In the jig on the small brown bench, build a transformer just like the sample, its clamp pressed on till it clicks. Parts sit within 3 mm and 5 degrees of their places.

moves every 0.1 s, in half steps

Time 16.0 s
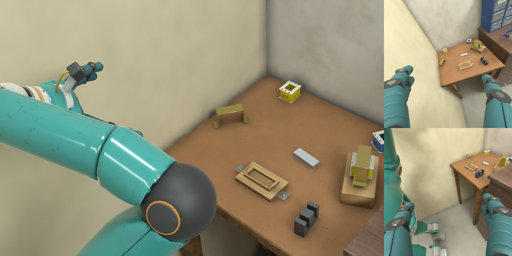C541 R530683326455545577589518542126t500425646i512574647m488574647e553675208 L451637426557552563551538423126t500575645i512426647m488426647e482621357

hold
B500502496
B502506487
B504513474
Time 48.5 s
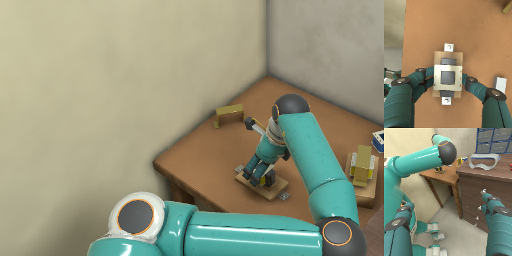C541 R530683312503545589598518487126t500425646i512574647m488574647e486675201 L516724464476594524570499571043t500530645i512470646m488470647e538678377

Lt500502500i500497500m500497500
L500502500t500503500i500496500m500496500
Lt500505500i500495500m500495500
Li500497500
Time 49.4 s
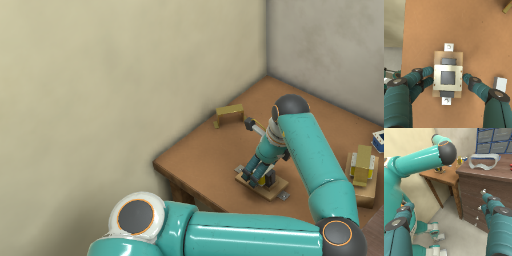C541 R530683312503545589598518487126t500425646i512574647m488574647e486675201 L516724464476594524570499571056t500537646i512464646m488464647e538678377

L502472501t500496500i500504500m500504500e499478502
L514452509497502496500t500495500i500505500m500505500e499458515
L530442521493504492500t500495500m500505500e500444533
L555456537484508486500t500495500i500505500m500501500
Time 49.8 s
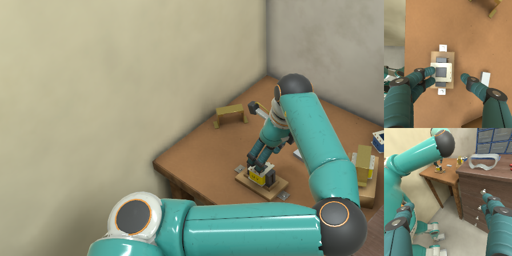C541 R530682312504545589598517487126t500425646i512574647m488574647e486675201 L521714467481596521572499570047t500533646i512469646m488468647e538670380

L576482549478510481500t500496499i500502500m500503499
L585506553477512478500t500486496i500510498m500511498
L584524553479512479500t500496500i500502500m500503500e494476588
L571542542482510483500t500489497i500509498m500508498
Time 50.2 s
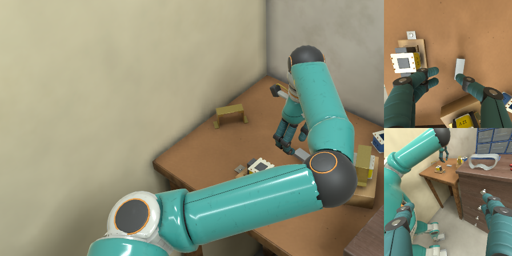C541 R530682312504545589598517487126t500425646i512574647m488574647e486675201 L539716478495600505577500563032t500524644i512474646m488474646e537662398

L554554532484508486500t500505502i500498501m500498501
L531550519491504491500
L513536506
L504520500
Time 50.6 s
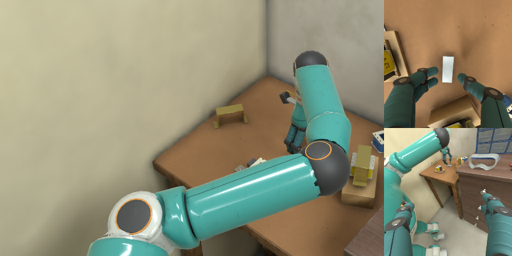C541 R530683312503545589598518487126t500425646i512574647m488574647e486675201 L545726481500600499579500561037t500527646i512473646m488473647e537666408

hold
Lt500501500
hold
L500500500
L498506499
L497514501501502498500
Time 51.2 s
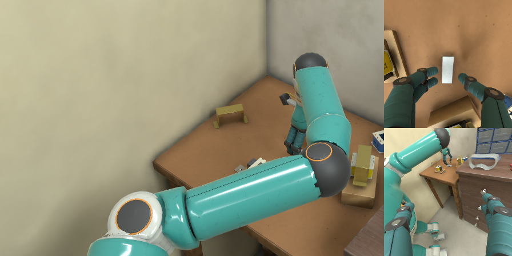C541 R530683312503545589598518487126t500425646i512574647m488574647e486675201 L545726481500600500579500561039t500529646i512473646m488473647e537667407

L497522501
L497526501
L500524500
L500518500
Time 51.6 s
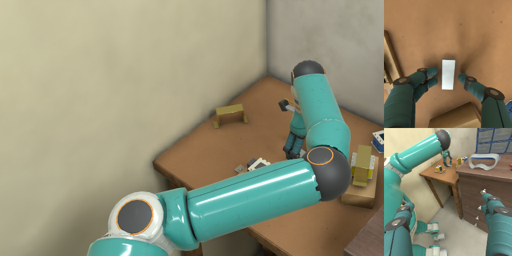C541 R530683312503545589598518487126t500425646i512574647m488574647e486675201 L544732481501600500580499561039t500529646i512473646m488473647e538669407

hold
hold
hold
Lt500495500i500503501m500504500
Li500504500m500505500
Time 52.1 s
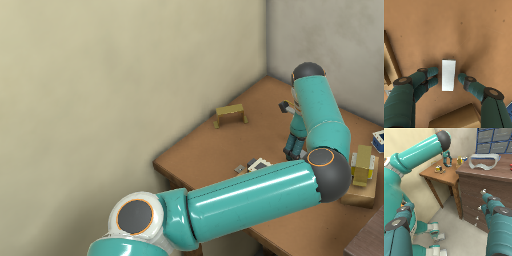C541 R530683312503545589598517487126t500425646i512574647m488574647e486675201 L544732481501600500580499561035t500526646i512474646m488475646e538670407

Lt500495500
Lt500495500i500505500m500505500
Lt500495500m500505500
Lt500495500m500505500
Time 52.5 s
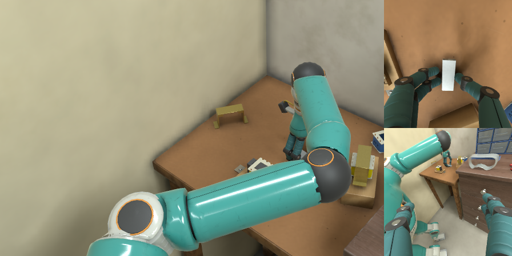C541 R530683312503545589598517487126t500425646i512574647m488574647e486675201 L544732481501600500579499561026t500521646i512475647m488481646e538670407

Lt500500499i500505500m500505500
Lt500501500i500505500m500500501
Li500505500m500499500
Li500506500
hold
Li500506500
Li500507500
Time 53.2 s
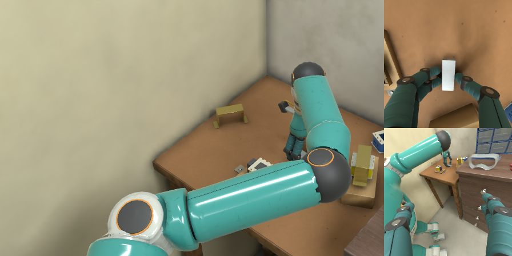C541 R530683312503545589598517487126t500425646i512574647m488574647e486675201 L544732481500600500579500561025t500522646i512478648m488480647e538670407

hold
Li500507499
Li500508499
Li500508499
Lt500498499i500502499m500501499
Lt500485495i500511496m500511497
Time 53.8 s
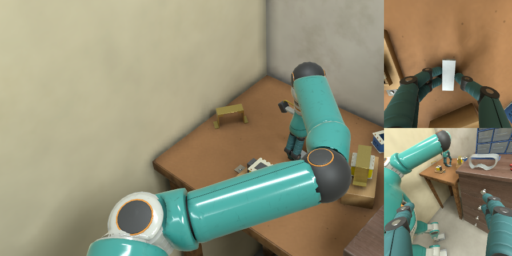C541 R530683312503545589598517487126t500425646i512574647m488574647e486675201 L544732481501600500579499561022t500521646i512481647m488481646e538670407

Lt500473487i500521491m500520492
Lt500467481i500529487m500527488
L502492501
L502480501t500469483i500529487e497484501
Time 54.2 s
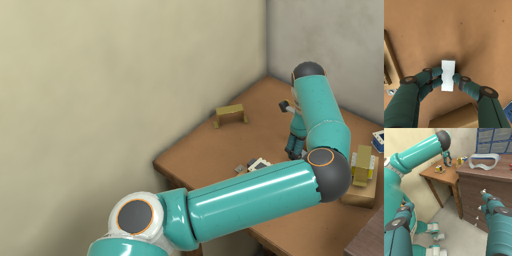C541 R530683312503545589598518487126t500425646i512574647m488574647e486675201 L544731481501600500580499561017t500517644i512483646m488483646e538670407

L499472502e496480498
L499472502e496480503
L500482500
hold
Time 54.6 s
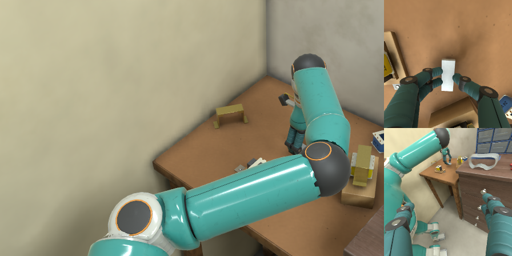C541 R530683312503545589598518487126t500425646i512574647m488574647e486675201 L544727482501600500580499561017t500517644i512483646m488483646e537666407

hold
hold
L496486498
L490472493500498500500
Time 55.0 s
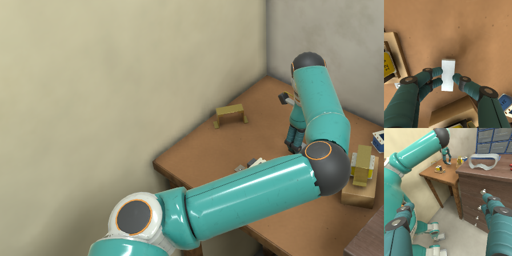C541 R530683312503545589598518487126t500425646i512574647m488574647e486675201 L544726481501600500580499561017t500517644i512483646m488483646e537665407

L472454480500496500500
L449446467499494502500
L428452455499490502500e495464454
L417466446500490500500e495468449
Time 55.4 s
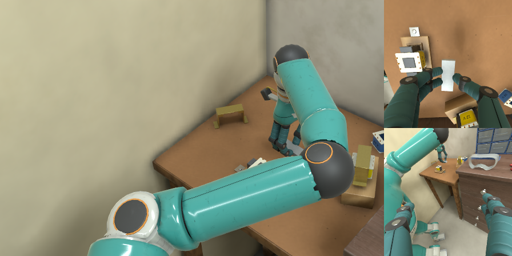C541 R530682312503545589598517487126t500425646i512574647m488574647e486675201 L532715473501600500576499565017t500517644i512483646m488483646e536659400

L415484445500490500500e495478454
L423500448499490502500t500470483m500527487e496488461
L446510464498492504500
L471514482
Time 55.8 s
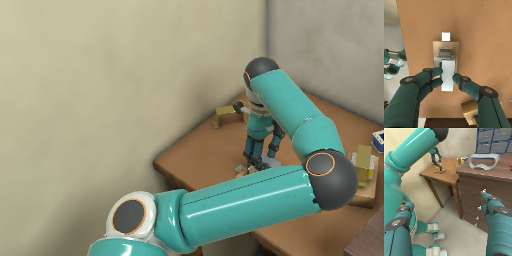C541 R530683312503545589598518487126t500425646i512574647m488574647e486675201 L518714464502600500572499570017t500517644i512483646m488483646e536656392

L487512494499498502500
L496506498
hold
hold
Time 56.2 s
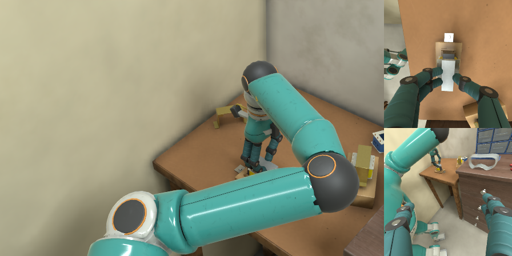C541 R530683312503545589598518487126t500425646i512574647m488574647e486675201 L517716463501600500571499570017t500517644i512483646m488483646e536657392

L496504505
L491508509
L492512507
L496510503
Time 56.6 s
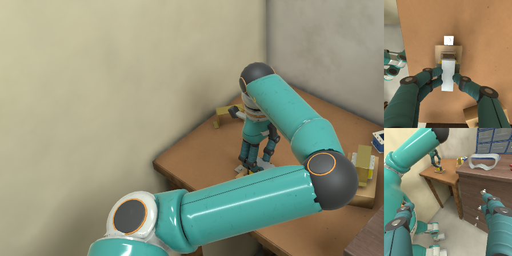C541 R530683312503545589598518487126t500425646i512574647m488574647e486675201 L516718465501600500571500570017t500517644i512483646m488483646e536658393

L499506502
hold
hold
L500504500t500477489i500522491m500521491
Lt500492497i500508498m500508498
